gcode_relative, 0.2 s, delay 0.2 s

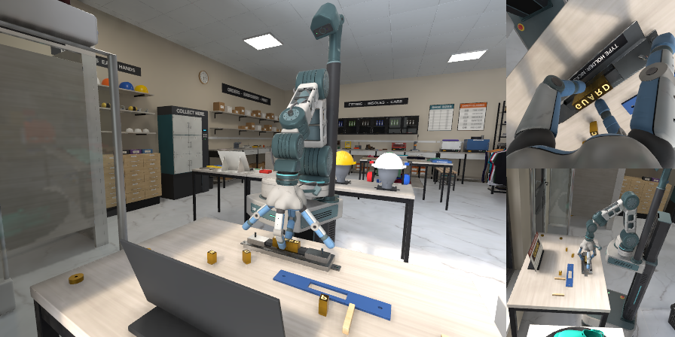R 292 267 45, 0 0 -100, 91 42 0, 31, tips 0 -25 157, 121 0 141, 0 24 157, -125 0 137. Base. Camera 765 706 324, -62 -77 -12, -78 63 1

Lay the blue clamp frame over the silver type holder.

G91 G1 X0.0 Y0.6 Z2.9 A0.0 B0.0 C0.0 S35.8
M100 (thumb) 0.0 -4.0 0.0
M100 (middle) 0.0 3.9 0.0
